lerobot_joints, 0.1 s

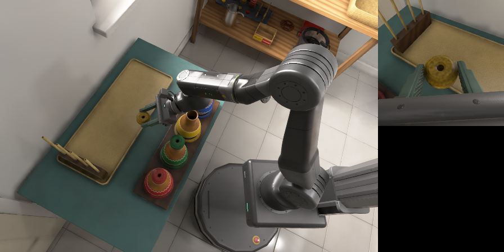R joints 36 40 89 82 37 68, 592 -239 176, 81 15 -57, 18 -98 0, 51. Torso joints 483. Base. Camera 524 130 991, -11 -39 -91, -99 -1 13
{"j1.pos": 36.5, "j2.pos": 40.4, "j3.pos": 89.4, "j4.pos": 82.1, "j5.pos": 37.4, "j6.pos": 68.3, "grip.pos": 46, "t1.pos": 483.1, "forward.pos": 0.0, "left.pos": 0.0, "turn_left.pos": 0.0}

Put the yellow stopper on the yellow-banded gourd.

{"j1.pos": 39.8, "j2.pos": 34.2, "j3.pos": 97.2, "j4.pos": 87.1, "j5.pos": 33.3, "j6.pos": 66.4, "grip.pos": 37, "t1.pos": 483.1, "forward.pos": 0.1, "left.pos": 0.1, "turn_left.pos": 0.0}
